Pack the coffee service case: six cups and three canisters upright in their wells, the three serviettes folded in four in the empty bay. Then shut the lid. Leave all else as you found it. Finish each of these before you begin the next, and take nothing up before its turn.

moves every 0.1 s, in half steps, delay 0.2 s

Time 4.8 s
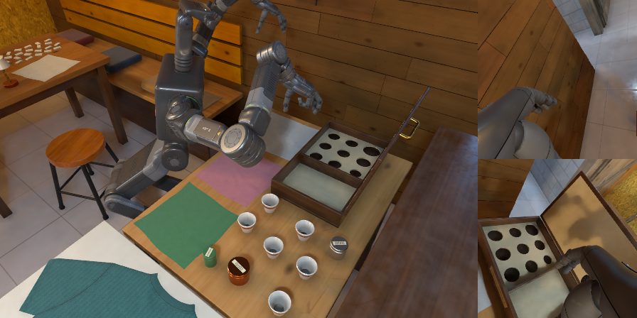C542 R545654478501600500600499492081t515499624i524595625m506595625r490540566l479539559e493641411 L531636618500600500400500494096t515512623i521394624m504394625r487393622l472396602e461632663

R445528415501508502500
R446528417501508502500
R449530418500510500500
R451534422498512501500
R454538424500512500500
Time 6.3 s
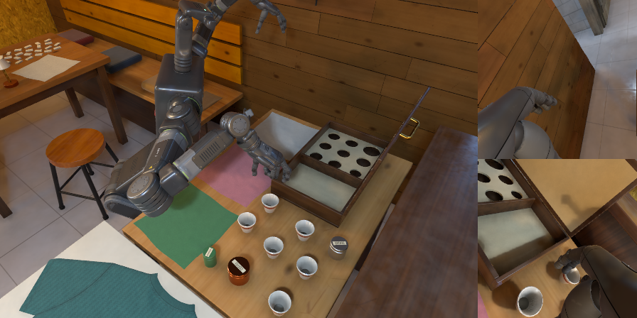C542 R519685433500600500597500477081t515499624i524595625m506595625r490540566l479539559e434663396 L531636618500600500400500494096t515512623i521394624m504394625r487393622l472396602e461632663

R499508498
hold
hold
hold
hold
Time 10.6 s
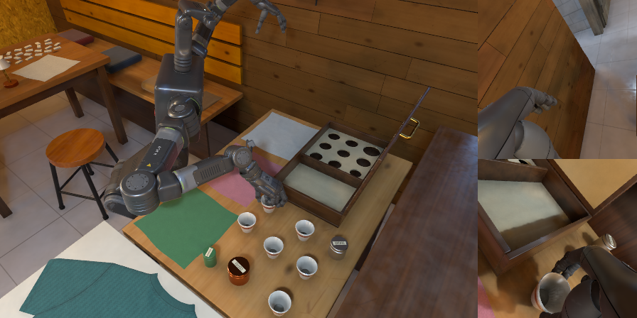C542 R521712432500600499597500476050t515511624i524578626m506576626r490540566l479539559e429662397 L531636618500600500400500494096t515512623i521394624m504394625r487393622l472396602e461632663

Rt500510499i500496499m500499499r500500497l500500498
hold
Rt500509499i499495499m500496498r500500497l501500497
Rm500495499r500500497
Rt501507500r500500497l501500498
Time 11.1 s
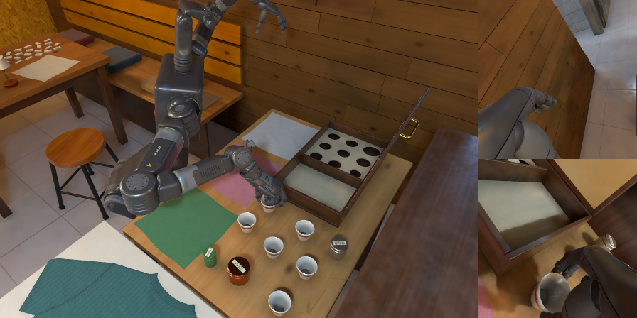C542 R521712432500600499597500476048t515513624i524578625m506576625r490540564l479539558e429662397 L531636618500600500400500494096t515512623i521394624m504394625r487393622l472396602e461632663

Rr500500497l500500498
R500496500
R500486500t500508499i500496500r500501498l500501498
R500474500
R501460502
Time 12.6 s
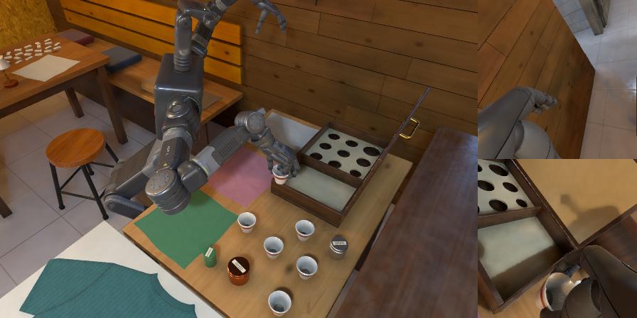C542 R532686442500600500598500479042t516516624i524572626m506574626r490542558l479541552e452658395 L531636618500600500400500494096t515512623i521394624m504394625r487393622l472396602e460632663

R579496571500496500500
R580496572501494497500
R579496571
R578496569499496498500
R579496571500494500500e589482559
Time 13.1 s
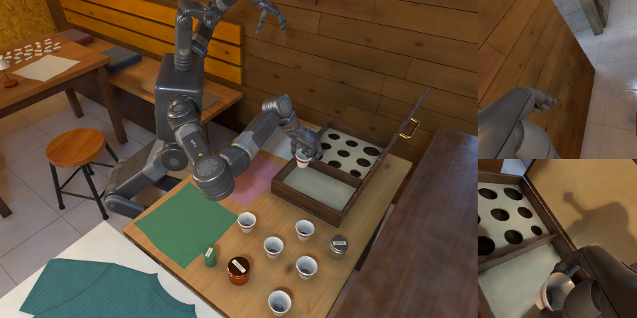C542 R553685460500600500599500484042t516516624i524572626m506574626r490542558l479541552e481653403 L531636618500600500400500494096t515512623i521394624m504394625r487393622l472396602e460632663

R580496572500494500500
R579492571501494497500
R577492572501496497500
R577494572501496497500
R579494571499494498500
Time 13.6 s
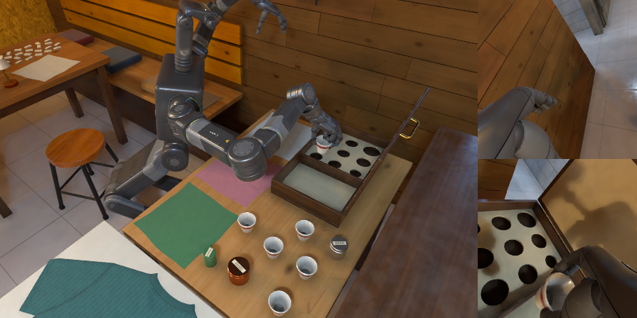C542 R575684480500600500599500489042t516516624i524572626m506574626r490542558l479541552e506649421 L531637618500600500400500494096t515512623i521394624m504394625r487393622l472396602e461632663

R578496569499494498500
R578494569
R577496567502496499500t499507499i500497499m500494498
R571498563501494497500
R563506556501492497500
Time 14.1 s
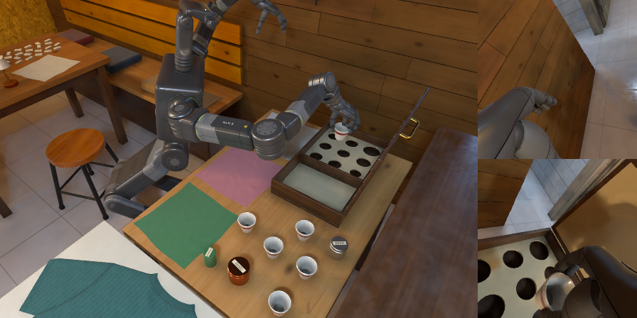C542 R596684498499600500600501492042t516516624i524572626m506574626r490542558l479541552e521648443 L531637618500600500400500494096t515512623i521394624m504394625r487393622l472396602e460632663

R553518545
R543532534
R528542522
R518546514
R509542505
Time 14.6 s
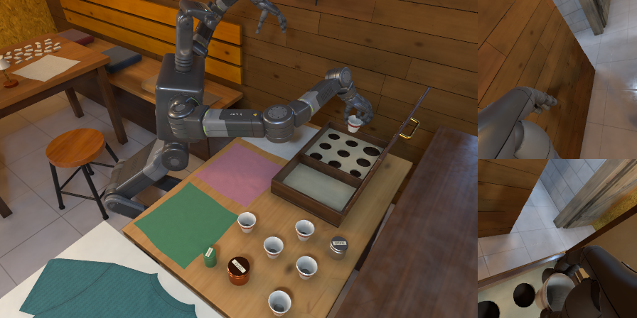C542 R610689512500600500600500497041t515516624i524571625m506573625r490542558l479541552e527651459 L531637618500600500400500494096t515512623i521394624m504394625r487393622l472396602e460632663

R503536501
R499526498
R497520499
hold
R499500498
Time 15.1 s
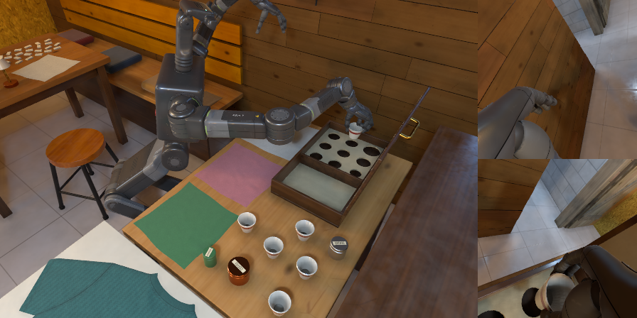C542 R612699513500600500600500497041t515516624i524571625m506573625r490542558l479541552e528655460 L531636618500600500400500494096t515512623i521394624m504394625r487393622l472396602e460632663

hold
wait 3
R496496497
R496496495
R496496495
hold
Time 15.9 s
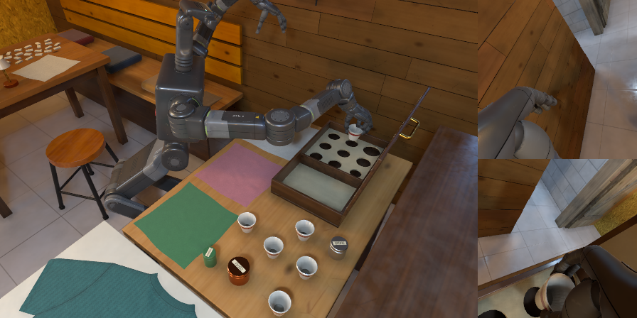C542 R612699513500600500600500497041t515516624i524571625m506573625r490542558l479541552e528655460 L531637618500600500400500494096t515512623i521394624m504394625r487393622l472396602e460632663

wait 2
R499508498500506500500
R498518501500512500500
R498528501498514501500
R500532500498514501500
R498534501
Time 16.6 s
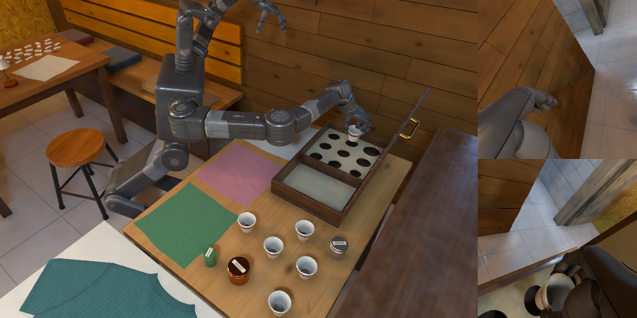C542 R612701513500600500600500493041t515516624i524571625m506573625r490542558l479541552e528656461 L531637618500600500400500494096t515512623i521394624m504394625r487393622l472396602e460632663

R497530499
R498522496
R498518496
Rt501508499i499499500m501495499
hold
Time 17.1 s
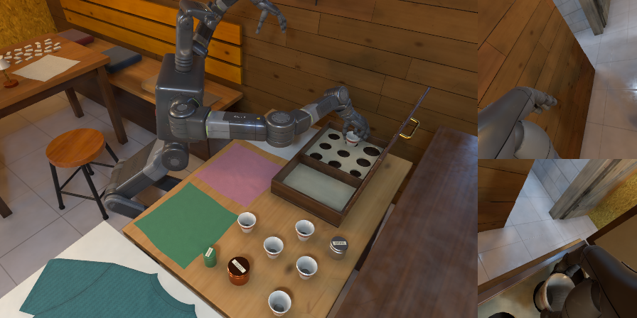C542 R612710513500600499599500487041t515516624i524571625m506573625r490542558l479541552e528660463 L531637618500600500400500494096t515512623i521394624m504394625r487393622l472396602e460632663

hold
hold
hold
R499498498t500504500i500499500m500497500
Rt499500500i500499500m500499500
Rt500499500i500501500m500501500
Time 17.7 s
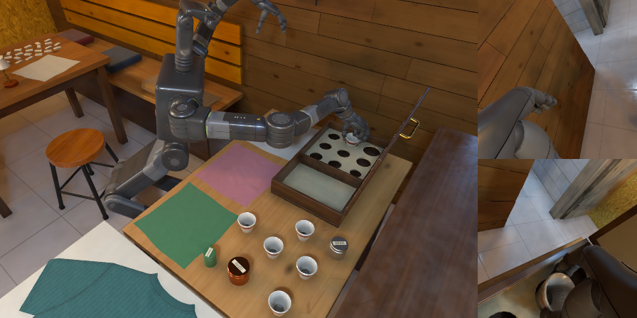C542 R612711513500600499599500487042t516516624i523572625m507574626r490542558l479541552e528660463 L531637618500600500400500494096t515512623i521394624m504394625r487393622l472396602e460632663

Rt500499500i500502500m500502500
Rt500498500i500503500m500502500
Rt500497500i500503500m500503500
Rt500492500i500510500m500509499r500499502l500499502
Rt500488500i500515500m500514499r500497504l500499504
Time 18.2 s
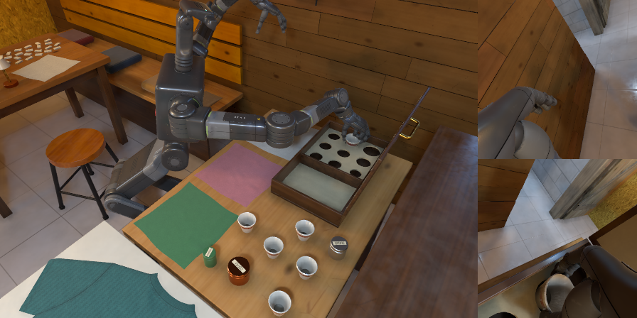C542 R612711513500600499599500487048t515513624i523575625m507577626r490542557l479541552e528660463 L531637618500600500400500494096t515512623i521394624m504394625r487393622l472396602e460632663

Rt500492500r500499506l500499503
Rt500497500r500500505
Rl500500502
Ri501502500r500500502l500500503
Rr500500502l500500502
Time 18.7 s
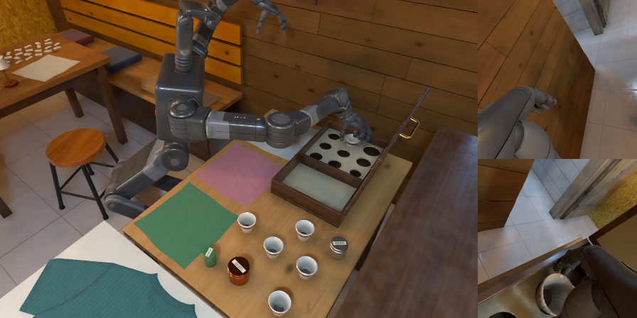C542 R612711513500600499599500486072t515503625i523589626m507590625r490541564l478540556e528660463 L531637618500600500400500494096t515512623i521394624m504394625r487393622l472396602e460632663

Rl500500502
Rl501500501
hold
R496498497l501499501
R496498495i500502500
R495498494i500502499
R494496492i500500499
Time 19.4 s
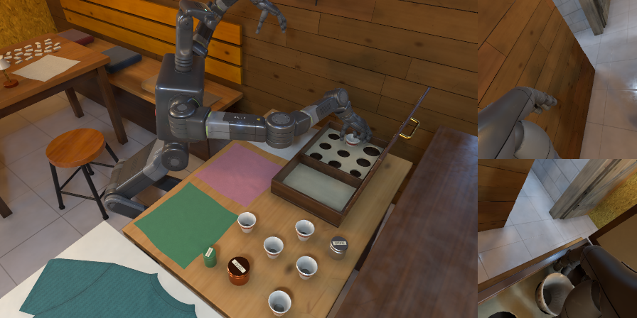C542 R612711513500600499599500486072t515503625i524591626m507590625r490541566l479539560e528660462 L531637618500600500400500494096t515512623i521394624m504394625r487393622l472396602e460632663

R495490494i500499500
R496480495
R497466499
R497452499502500499500
R497436499
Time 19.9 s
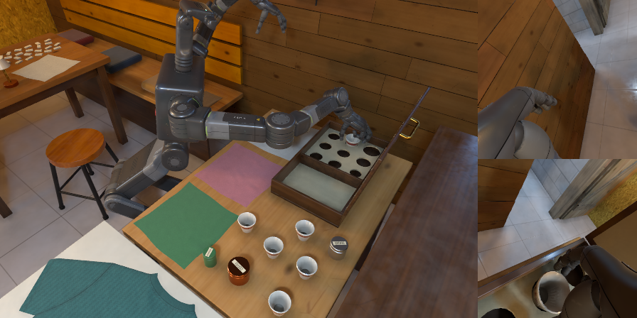C542 R611709512500600499599500486072t515503625i524590625m507590625r490541566l479539560e528659461 L531637618500600500400500494096t515512623i521394624m504394625r487393622l472396602e460632663

R497420495
R489414483
R477416462500502500500
R462434436500504500500
R450460420503506501500
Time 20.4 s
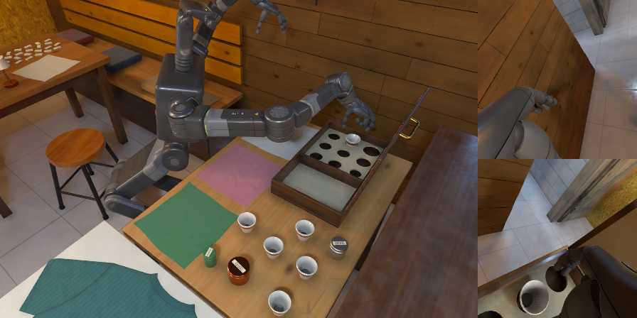C542 R609689509500600500599500486072t515503625i524590625m507590625r490541566l479539560e527650458 L531637618500600500400500494096t515512623i521394624m504394625r487393622l472396602e460632663

R444482407503508501500
R443492405500508500500
R443496405498506501500
R441496406499506503500
R441496406501506502500
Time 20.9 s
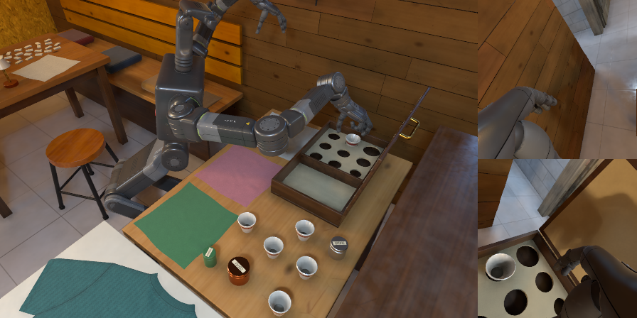C542 R596684487501600500598499480072t515503625i524590625m507590625r490541566l479539560e517648435 L531636618500600500400500494096t515512623i521394624m504394625r487393622l472396602e460632663

R443496405500506500500
R444496407500506500500
R443494405501506502500
R441494406501506502500
R442494408500506500500
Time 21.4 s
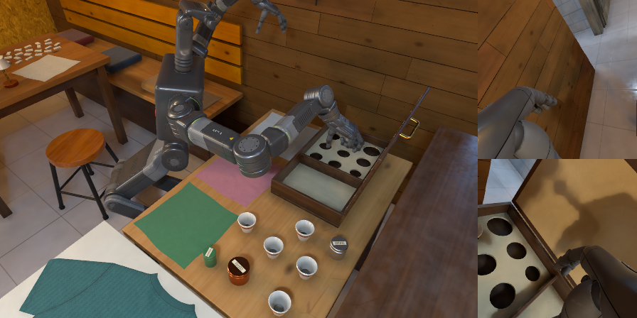C542 R582683464501600501597500475072t515503625i524590625m507590625r490541566l479539560e501650415 L531636618500600500400500494096t515512623i521394624m504394625r487393622l472396602e460632663

R442496408498508501500
R444496407
R445496409501506502500
R442494408500506500500
R442494408500508500500
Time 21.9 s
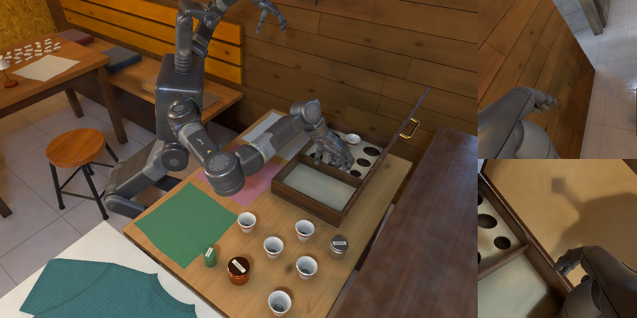C542 R569683443500600500596500470072t515503625i524590625m507590625r490541566l479539560e486653405 L531636618500600500400500494096t515512623i521394624m504394625r487393622l472396602e461632663

R443494410500506500500
R447496414501506502500
R450498420498508501500
R453506427
R460516437500504500500
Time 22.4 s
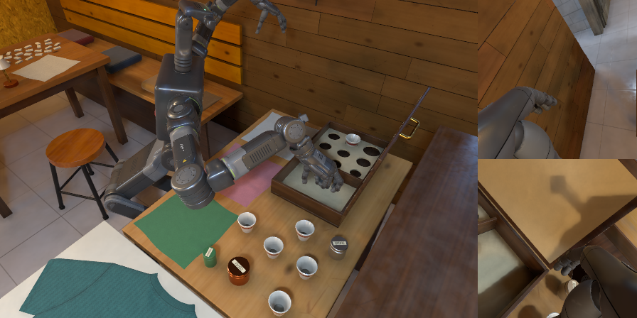C542 R556682420500600501594500465072t515503625i524590625m507590625r490541566l479539560e465656397 L531636618500600500400500494096t515512623i521394624m504394625r487393622l472396602e461632663

R468526449
R474534461
R482534471
R486534480
R491528486
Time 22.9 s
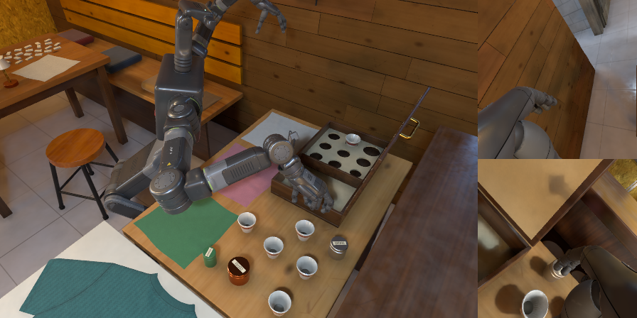C542 R547688406500600501593500462072t515503625i524590625m507590625r490541566l479539560e451659395 L531636618500600500400500494096t515512623i521394624m504394625r487393622l472396602e461632663

R495522494
R498512496
R497506499
hold
hold
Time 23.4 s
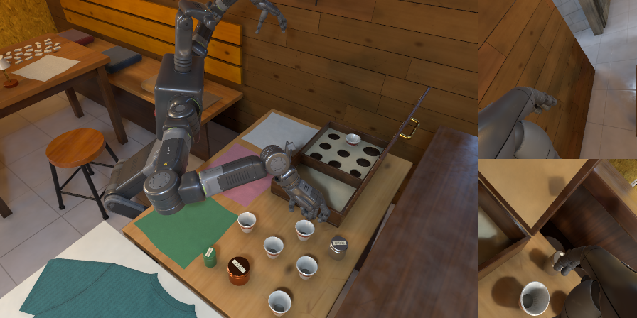C542 R545694403500600501593500462072t515503625i524590625m507590625r490541566l479539560e446659395 L531636618500600500400500494096t515512623i521394624m504394625r487393622l472396602e461632663

hold
hold
hold
R504498503
hold
R502498504
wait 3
R500508500
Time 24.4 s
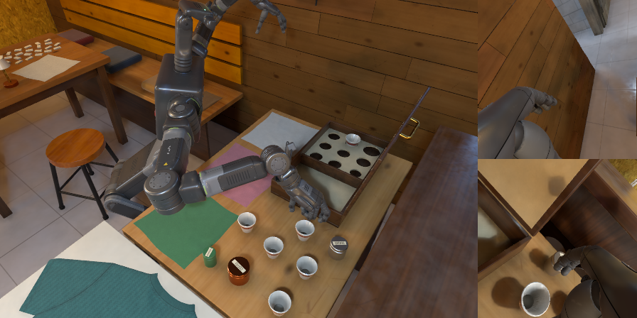C542 R546694404500600501593500462072t515503625i524590625m507590625r490541566l479539560e447659395 L531636618500600500400500494096t515512623i521394624m504394625r487393622l472396602e461632663

R502520499
R504536498498500501500
R503546496e499506498
R504552498e497506499
R502548499e497504499
R500542500e497500499
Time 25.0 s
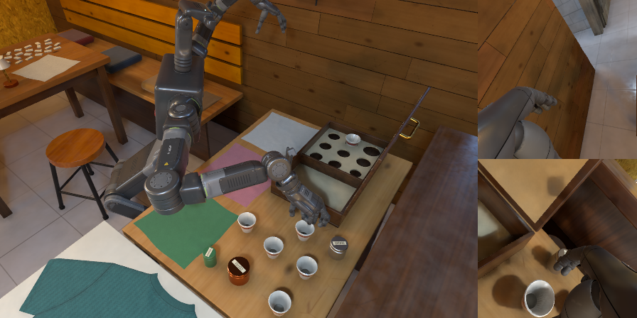C542 R546701403500600500593500462072t515503625i524590625m507590625r490541566l479539560e447659395 L531636618500600500400500494096t515512623i521394624m504394625r487393622l472396602e461632663

R498534501e497500499
R498526501e500502500
R500518500
R500510500
hold
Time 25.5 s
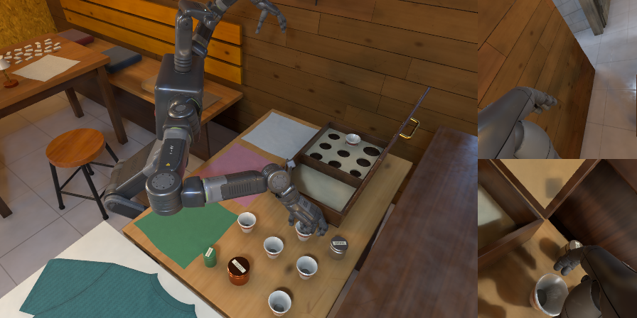C542 R546712403500600500593500462072t515503625i524590625m507590625r490541566l479539560e447660395 L531636618500600500400500494096t515512623i521394624m504394625r487393622l472396602e461632663

hold
Rt500502500i500497500m499497501
Rt500508500i500492500m499491501
Rt500511500i500488500m500488500
Rt500502500i500499500m500500499
Rt500504500i500498500m500498499r500500498l500500499
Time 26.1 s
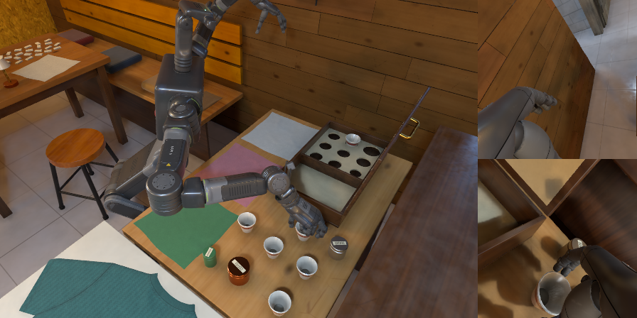C542 R547713403500600500593500462066t515506625i524587625m506587626r490541566l479539560e446660395 L531636618500600500400500494096t515512623i521394624m504394625r487393622l472396602e461632663

Rt499500500i500497500m500497500r500499500
Rt500503500
Rt500504500i500497500r500500501l500500501
Rt500505500i500498500m500499500r500501499l500501500
Rt500506499i500497499m500498499r500500497l500501498
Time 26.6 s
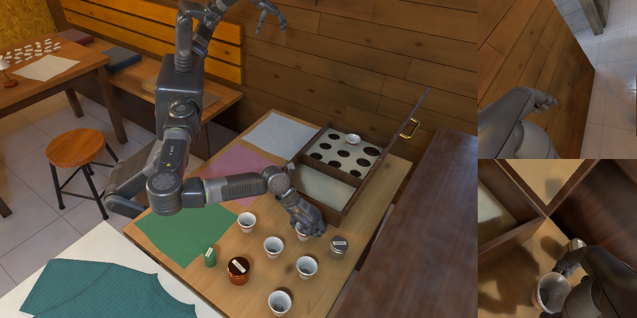C542 R547713403500600500593500462050t515513625i524578626m506579625r490540566l479539559e446660395 L531636618500600500400500494096t515512623i521394624m504394625r487393622l472396602e461632663

Rt500506499m500497499r500500497
Ri500496500m500496500r500500497l501500497
Rm500497500r500500497
Rr500500497l500500498
Rr500501498l500500498
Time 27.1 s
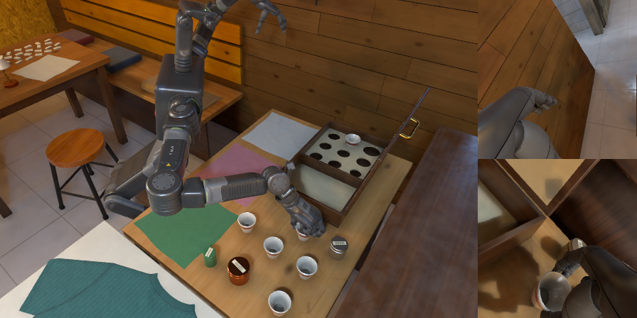C542 R547713403500600500593500462047t515515624i524577625m506578625r490540563l479540556e446660395 L531636618500600500400500494096t515512623i521394624m504394625r487393622l472396602e461632663

Rt501504500i499498500l500501498
R499492503t501503500m500499500l500501500
R499480503r500500501l500500501
R499464503t500503500i500499500
R500450500l500499501
R500436500r500500501
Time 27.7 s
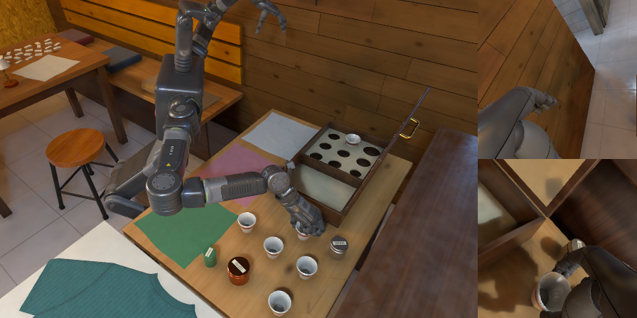C542 R547710403500600500593500462048t515514624i523577626m506578625r490541561l478540555e446660395 L531636618500600500400500494096t515512623i521394624m504394625r487393622l472396602e461632663

R501422502t500504500i500498500
R506414513i500498499
R515410531
R528426553498498501500
R541452576498492501500t500505499i500497500m500498499
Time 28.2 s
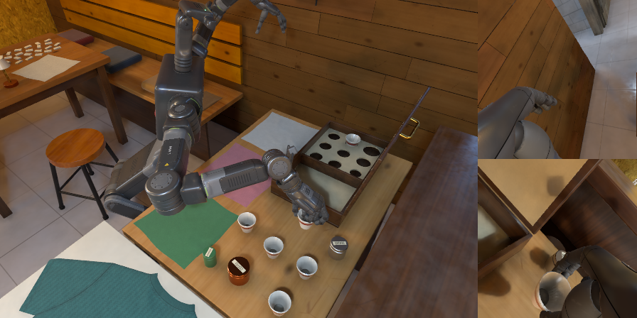C542 R547695404500600500593500462048t515514625i524578626m506578625r490541562l478539556e448659395 L531636618500600500400500494096t515512623i521394624m504394625r487393622l472396602e461632663

R551478591500490500500m500497499r499501499l501501499
R555492595500490500500t500506499i500496500r499501498e578484513
R555498595500490500500e579482517
R553496595500490500500l500500499e578482522
R550498594500492500500t500505500i500497500e578484527
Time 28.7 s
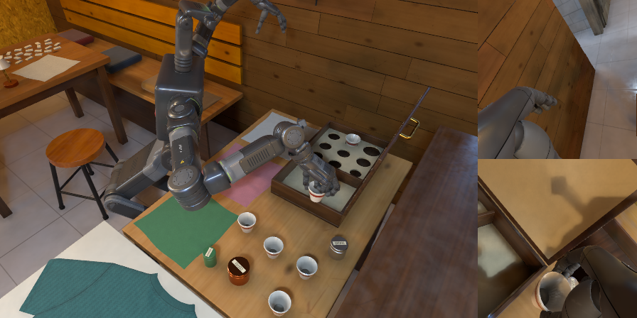C542 R557684422500600500595500467047t515515624i524577625m506578625r490541561l479540555e465657397 L531636618500600500400500494096t515512623i521394624m504394625r487393622l472396602e461632663

R552496593501492497500t500504500i500498500
R552498593499492498500m500498500l500500501
R553496595500492500500t500503500r500500501
R553496595500492500500m500499500
R552496593502492499500r500499502l501499501
